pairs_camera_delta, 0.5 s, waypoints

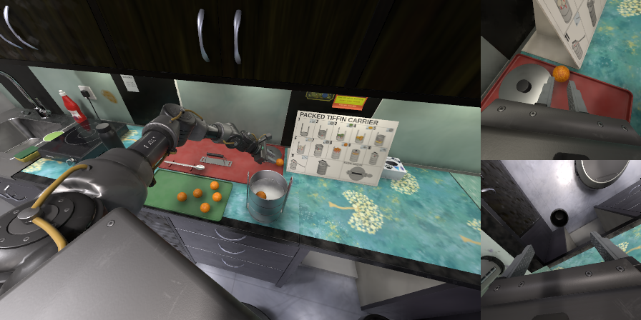R 605 317 156, 0 72 69, -84 -38 39, 110. L 163 -7 875, 73 36 59, 2 85 -53, 26. Base. Head 33 44. Camera 663, 0 -72 -69

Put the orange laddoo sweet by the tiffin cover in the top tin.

R: position x=+0 y=-1 z=-1 | L: position x=+1 y=-1 z=+0 grip=+22 | base forward=+0 left=+0 turn_left=+0.0
